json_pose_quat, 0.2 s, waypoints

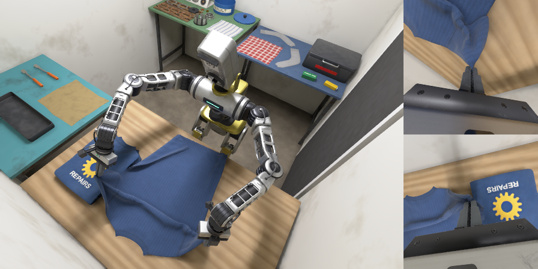R 673 -216 971, 47 -4 -88, -1 -100 4, 4. L 633 315 923, 28 1 -96, -53 84 -14, 3. Base. Camera 819 322 1841, -53 -27 -80, -55 83 8
{"right": {"position": [0.673, -0.216, 0.971], "rotation": [0.020, 0.970, 0.001, 0.242], "gripper": 0.004}, "left": {"position": [0.633, 0.315, 0.923], "rotation": [0.138, -0.285, 0.948, -0.034], "gripper": 0.003}, "base": [0.000, 0.000, 0.000]}

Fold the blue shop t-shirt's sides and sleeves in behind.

{"left": {"position": [0.630, 0.332, 0.899], "rotation": [0.126, -0.320, 0.939, -0.025], "gripper": 0.002}}
